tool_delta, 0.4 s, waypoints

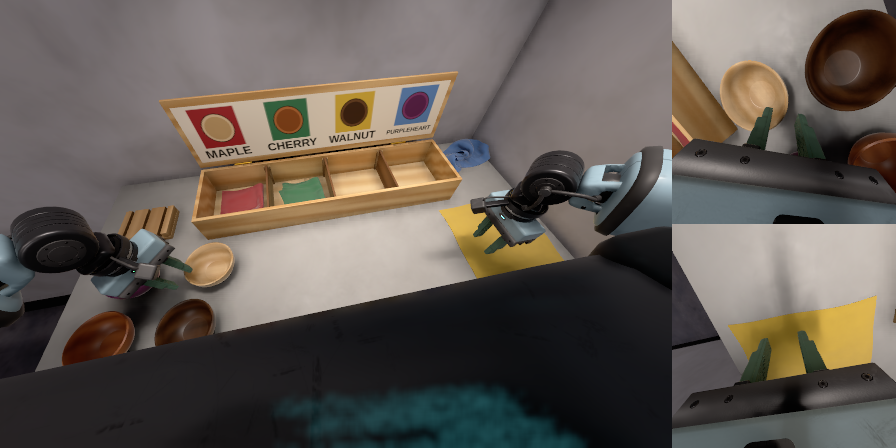R 365 476 277, 1 100 -1, -20 1 98, 39. L -345 468 184, 18 98 13, -54 21 -81, 32. Base. Head -12 55. Camera 551, 0 82 57, 100 0 0

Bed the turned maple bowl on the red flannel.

R500500500 L500499542503493501491 B500500500
